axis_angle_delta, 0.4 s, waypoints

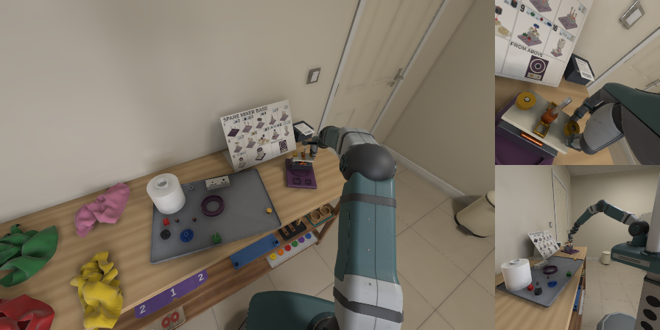R 790 19 129, 2 2 -100, 100 -2 2, 9, tips 10 30 125, 20 62 126, 7 45 69. Base. Camera 19 190 780, 69 15 -71, 21 -98 0

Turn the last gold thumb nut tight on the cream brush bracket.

position: 0.0 0.0 0.0; gripper: 0.9; thumb: 0.8 -0.2 0.0; index: -0.5 0.2 0.0; middle: 0.0 0.0 -0.1
base: 0.0 0.0 0.0
